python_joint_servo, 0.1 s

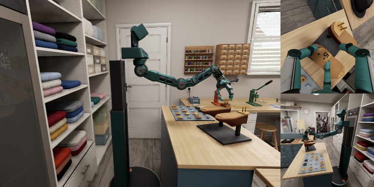R joints 5 65 59 -1 -84 130, 725 -133 1162, 11 -51 -85, -84 -50 19, 62, tips 0 -39 154, 40 23 152, -29 17 152. Torso joints 737. Base. Camera 141 -1209 1433, -6 98 -21, 100 6 -2
arm.servo_j([0.088, 1.130, 1.021, -0.014, -1.468, 2.273])
arm.gripper.move(0.062)
arm.move_thumb(0.000, -0.039, 0.154)
arm.move_index(0.040, 0.023, 0.152)
arm.move_middle(-0.029, 0.017, 0.152)
torso.move(0.737)
base.move(0.000, 0.000, 0.000)

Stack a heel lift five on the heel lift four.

arm.servo_j([0.088, 1.120, 1.021, -0.014, -1.458, 2.272])
arm.gripper.move(0.048)
arm.move_thumb(0.000, -0.030, 0.152)
arm.move_middle(-0.015, 0.009, 0.147)
